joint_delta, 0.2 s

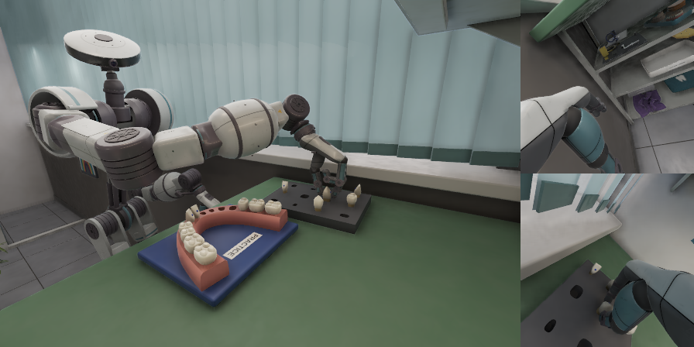R joints 91 22 -74 75 42 -88 56, 883 -69 1152, -2 -15 -99, 98 -17 0, 5, tips 21 40 153, 23 77 155, 9 55 89. L joints -17 3 -12 141 -10 -77 11, 353 126 845, 0 0 -100, -100 0 0, 119, tips 21 14 152, 30 -130 154, 6 -130 154. Torso joints 553. Base. Camera 933 -763 1423, -33 89 -30, 94 34 -4

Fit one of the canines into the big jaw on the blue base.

R512500499499511494497495t502516495i503483495m500500497 L498500500499500501500500i500500500m500500500 B500500500
